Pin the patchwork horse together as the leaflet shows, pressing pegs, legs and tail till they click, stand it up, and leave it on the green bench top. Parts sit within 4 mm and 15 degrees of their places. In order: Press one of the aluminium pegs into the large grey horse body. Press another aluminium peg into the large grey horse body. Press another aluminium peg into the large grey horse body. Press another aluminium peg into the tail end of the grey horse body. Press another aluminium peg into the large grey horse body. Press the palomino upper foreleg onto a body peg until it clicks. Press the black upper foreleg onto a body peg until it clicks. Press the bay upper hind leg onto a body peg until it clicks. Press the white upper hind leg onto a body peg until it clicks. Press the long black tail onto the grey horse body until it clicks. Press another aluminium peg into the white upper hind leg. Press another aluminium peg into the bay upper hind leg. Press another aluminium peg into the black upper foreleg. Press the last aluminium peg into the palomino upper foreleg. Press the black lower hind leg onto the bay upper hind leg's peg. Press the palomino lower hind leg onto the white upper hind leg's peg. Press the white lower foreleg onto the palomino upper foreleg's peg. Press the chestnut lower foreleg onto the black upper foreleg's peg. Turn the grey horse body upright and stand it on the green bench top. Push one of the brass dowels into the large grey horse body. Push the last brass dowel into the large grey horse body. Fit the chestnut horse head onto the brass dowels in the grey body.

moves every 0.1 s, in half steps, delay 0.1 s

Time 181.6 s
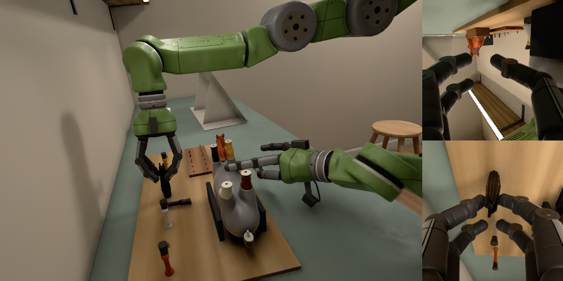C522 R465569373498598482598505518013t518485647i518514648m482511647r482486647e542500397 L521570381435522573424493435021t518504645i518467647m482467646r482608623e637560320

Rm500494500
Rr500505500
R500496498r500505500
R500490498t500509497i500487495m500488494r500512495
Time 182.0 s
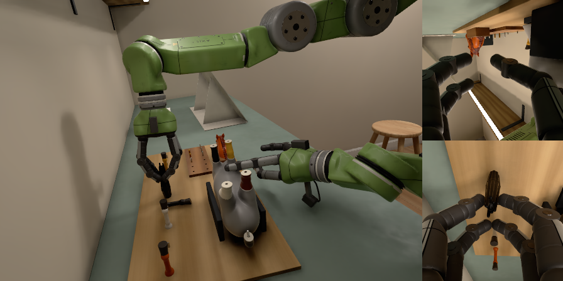C522 R465569373498598482598505518014t519484647i518514647m482506647r482491647e542500397 L521570381435522573424493435021t518504645i518467647m482467646r482608623e637560320

R500476498t499517493i500475488m500477486r500523487
R504464496t499523488i500467481m500469478r500530479
R518454479500500498500i500469482m500470480r500529481
R533450461t500522489i500469482m500469480r500529481
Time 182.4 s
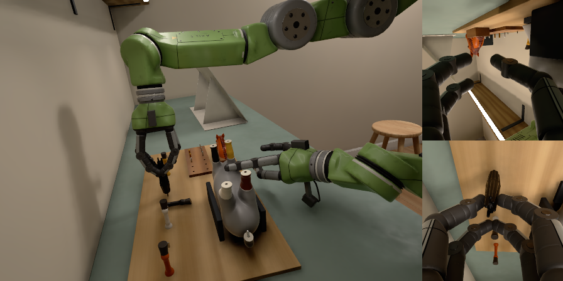C522 R465564372498598482598506518009t518487646i518512646m482504646r482494646e542499397 L521570381435522573424493435021t518504645i518467647m482467646r482608623e637560320

R544446445
R551446434500500498500m500470480
R554444430500502496500
R556444430
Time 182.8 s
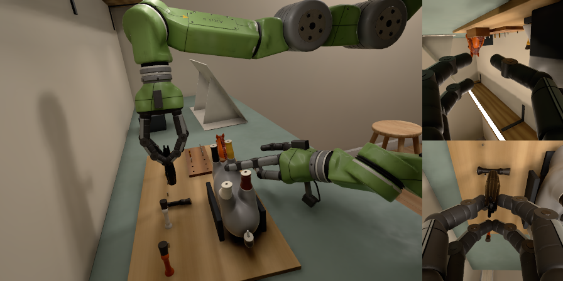C522 R475551360498598482598505517009t518487646i518512646m482504646r482494646e550500390 L521570381435522573424493435021t518504645i518467647m482467646r482608623e637560320

R556444428500500496500
R556444428500500496500
R554444430
R554444430500500496500
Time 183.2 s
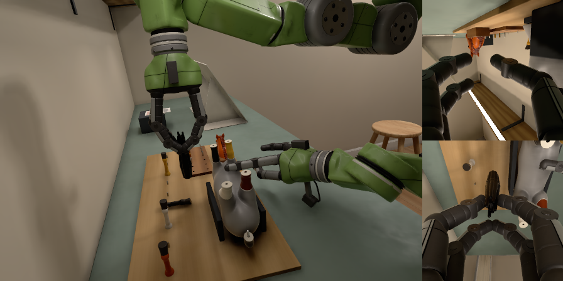C522 R486540347499598482599504517009t518487646i518512646m482504646r482494646e555498385 L521570381435522573424493435021t518504645i518467647m482467646r482608623e637560320

R556444430
R556444430500502496500
R554446432
R549450434
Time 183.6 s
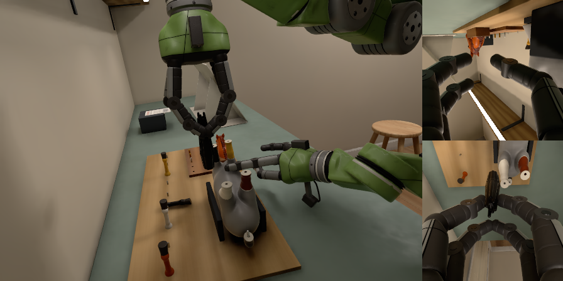C522 R498528332501598483599502516009t518487646i518512646m482504646r482494646e560492378 L521570381435522573424493435021t518504645i518467647m482467646r482608623e637560320

R545472443500500498500
R536498455i499468482
R522534470500500498500i499468482
R511566485i499468482
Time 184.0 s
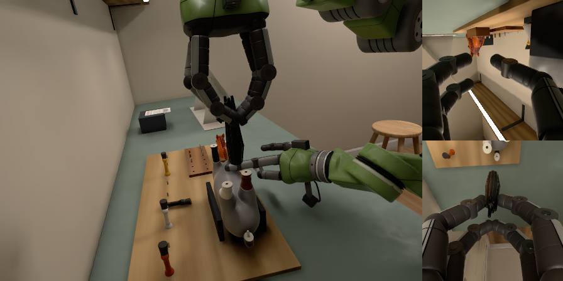C522 R507522319502599483599501515009t518487646i518512646m482504646r482494646e564489371 L521570381435522573424493435021t518504645i518467647m482467646r482608624e637560320

R504590494i499468482
R500596500i498468482
R500584502i498468482
R500564502i498468482
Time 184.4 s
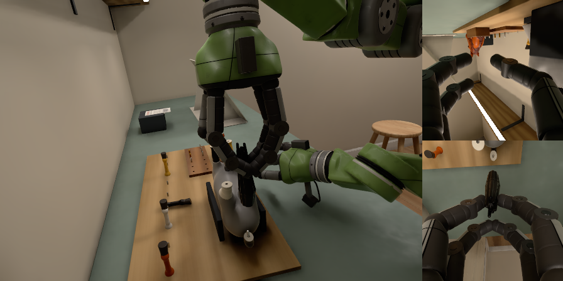C522 R509539317502599483599500516009t518487646i518512646m482504646r482494646e566502371 L521570381435522573424493435021t518504645i518467647m482467646r482608624e637560320

R500544502i498468482
R500528500i498468482
R500516502t501521489i498468482
R500508500i498468482
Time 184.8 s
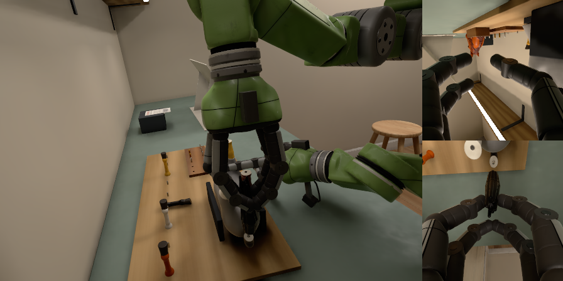C522 R509549317502599483599500516009t518487646i518512646m482504646r482494646e567509371 L521570381435522573424493435021t518504645i518467647m482467646r482608624e637560320

Ri498468482
Ri498468482
R500500502i498468482
Ri498468482
R500500504i498468482
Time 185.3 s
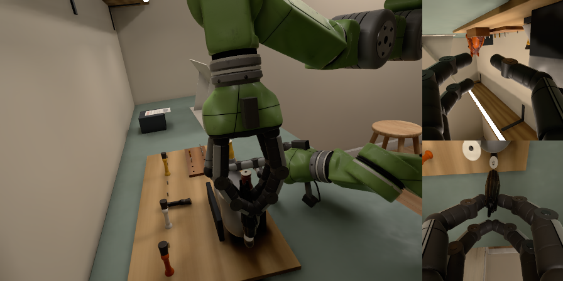C522 R509551317502599483599500515009t519487646i518512646m482504646r482494646e567510372 L521570381435522573424493435021t518504645i518467647m482467646r482608624e637560320

R499502514i498468482
R498504524500498498500i498468482
R498504520498496498500i498468482
R497502512i498468482
